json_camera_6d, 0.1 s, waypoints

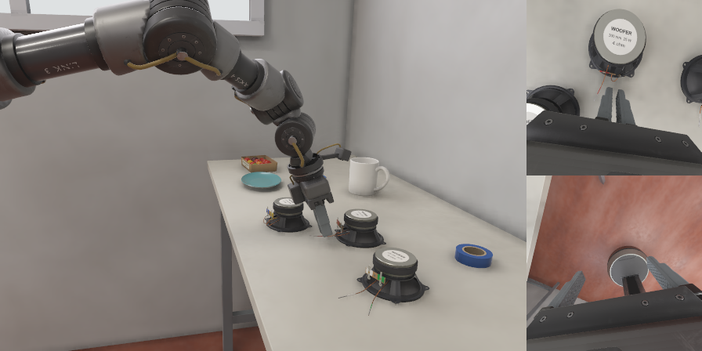R -213 77 192, -1 96 27, -54 22 -81, 110. L 127 109 811, 31 90 30, 13 27 -95, 9. Camera 1192, 1 -96 -27
{"right": {"position": [-0.213, 0.077, 0.192], "rotation": [0.841, 0.153, -0.519, -0.541, 0.222, -0.811], "gripper": 0.110}, "left": {"position": [0.127, 0.109, 0.811], "rotation": [0.941, -0.336, 0.034, 0.131, 0.269, -0.954], "gripper": 0.009}}

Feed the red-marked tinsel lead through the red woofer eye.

{"right": {"position": [-0.213, 0.076, 0.191], "rotation": [0.841, 0.153, -0.519, -0.541, 0.222, -0.811], "gripper": 0.110}, "left": {"position": [0.125, 0.106, 0.813], "rotation": [0.877, -0.382, 0.293, 0.379, 0.173, -0.909], "gripper": 0.009}}
